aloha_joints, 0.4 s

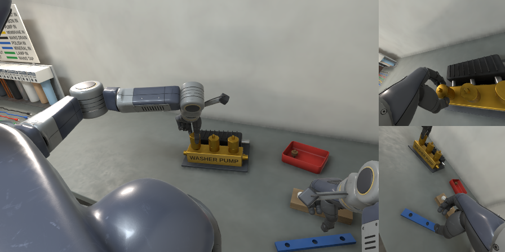R joints 84 61 -70 103 78 -79 -23, 447 -339 96, 0 0 -100, 84 54 0, 30, tips 15 24 125, 24 69 126, 6 70 125, -10 40 66, -22 39 59. L joints 12 90 -92 72 54 -98 104, 596 90 111, 1 0 -100, -69 -72 0, 30, tips 15 -25 124, 24 -70 125, 6 -71 125, -10 -43 56, -22 -41 51. Torso joints 589. Base. Camera -1 -334 594, 69 51 -51, 54 -84 -11
[0.203, 1.563, -1.600, 1.251, 0.943, -1.709, 1.823, 0.31, 0.015, -0.025, 0.124, 0.024, -0.070, 0.125, 0.006, -0.071, 0.125, -0.010, -0.043, 0.056, -0.022, -0.041, 0.051, 1.458, 1.057, -1.220, 1.792, 1.360, -1.385, -0.401, 0.31, 0.015, 0.024, 0.125, 0.024, 0.069, 0.126, 0.006, 0.070, 0.125, -0.010, 0.040, 0.066, -0.022, 0.039, 0.059, 0.589, 0.000, 0.000, 0.000]

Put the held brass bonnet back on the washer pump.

[0.355, 1.570, -1.607, 1.420, 0.929, -1.481, 1.515, 0.16, 0.016, -0.041, 0.120, 0.023, -0.062, 0.123, 0.006, -0.063, 0.122, -0.010, -0.043, 0.056, -0.021, -0.041, 0.051, 1.456, 1.059, -1.218, 1.794, 1.361, -1.386, -0.397, 0.28, 0.015, 0.026, 0.125, 0.023, 0.068, 0.126, 0.006, 0.068, 0.125, -0.010, 0.040, 0.067, -0.021, 0.039, 0.059, 0.589, 0.000, 0.000, 0.000]
